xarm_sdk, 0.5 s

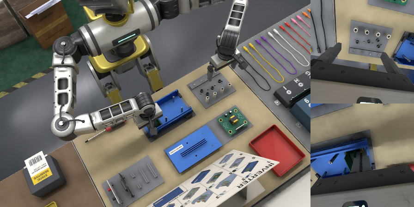R 373 -64 40, 0 0 -100, 4 -100 0, 4. L 345 305 121, 0 0 -100, 0 -100 0, 110. Base. Camera 835 -209 1155, -43 17 -89, 48 87 -7
right.set_servo_cartesian([372.5, -64.3, 39.5, -180.0, -0.2, 2.3])
right.set_gripper_position(31)
left.set_servo_cartesian([344.9, 305.3, 121.2, 180.0, -0.1, 0.1])
left.set_gripper_position(850)
base.move(0.0, 0.0, 0.0)

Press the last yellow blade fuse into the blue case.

right.set_servo_cartesian([371.7, -64.7, 35.4, -179.9, 0.0, 2.3])
right.set_gripper_position(0)
left.set_servo_cartesian([345.5, 305.2, 121.3, 180.0, 0.0, 0.0])
